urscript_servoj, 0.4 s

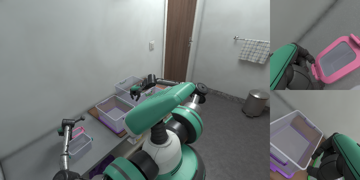R joints 121 83 -83 132 81 -74 42, 462 -244 244, 14 3 -99, 98 16 14, 7, tips 15 31 125, 16 63 126, 6 44 74, -10 40 66, -22 39 60. L joints 76 31 -55 75 38 -75 32, 695 207 53, -1 13 -99, -100 0 1, 22, tips 15 -21 124, 15 -73 125, 6 -44 72, -10 -40 63, -21 -39 57. Torso joints 193. Base. Camera -167 347 866, 61 -58 -54, -71 -70 -6
servoj([2.1155, 1.4476, -1.4571, 2.2975, 1.4063, -1.2870, 0.7374]) # right
rq_move(236) # right
set_thumb([0.015, 0.031, 0.125]) # right
set_index([0.016, 0.063, 0.126]) # right
set_middle([0.006, 0.044, 0.074]) # right
set_ring([-0.010, 0.040, 0.066]) # right
set_little([-0.022, 0.039, 0.060]) # right
servoj([1.3180, 0.5483, -0.9676, 1.3028, 0.6551, -1.3168, 0.5501]) # left
rq_move(197) # left
set_thumb([0.015, -0.021, 0.124]) # left
set_index([0.015, -0.073, 0.125]) # left
set_middle([0.006, -0.044, 0.072]) # left
set_ring([-0.010, -0.040, 0.063]) # left
set_little([-0.021, -0.039, 0.057]) # left
set_torso([0.193])
set_base([0.000, 0.000, 0.0000])

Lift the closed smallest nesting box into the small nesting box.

rq_move(237) # right
set_thumb([0.016, 0.031, 0.125]) # right
set_index([0.015, 0.062, 0.126]) # right
set_little([-0.021, 0.039, 0.060]) # right
servoj([1.3448, 0.5481, -0.9533, 1.3118, 0.6685, -1.3542, 0.5383]) # left
rq_move(237) # left
set_thumb([0.017, -0.042, 0.119]) # left
set_index([0.018, -0.052, 0.120]) # left
set_middle([0.006, -0.044, 0.067]) # left
set_ring([-0.010, -0.041, 0.059]) # left
set_little([-0.021, -0.040, 0.054]) # left
